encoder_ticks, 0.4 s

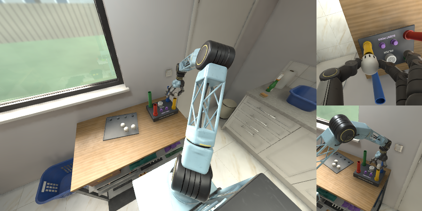R joints 45 41 21 86 -12 55 -94, 712 -369 270, 3 6 -100, 30 95 6, 36, tips 0 -30 175, 30 95 177, 0 30 177, -30 95 176. Torso joints 583. Base. Camera 14 167 938, 65 -31 -69, -43 -90 0
2556,2515,2287,3030,1909,2677,976,36,0,-30,175,30,95,177,0,30,177,-30,95,176,583,0,0,2048

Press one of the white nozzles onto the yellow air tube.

2555,2523,2285,3033,1907,2666,977,21,0,4,161,30,94,177,0,-20,152,-30,95,176,583,0,0,2048
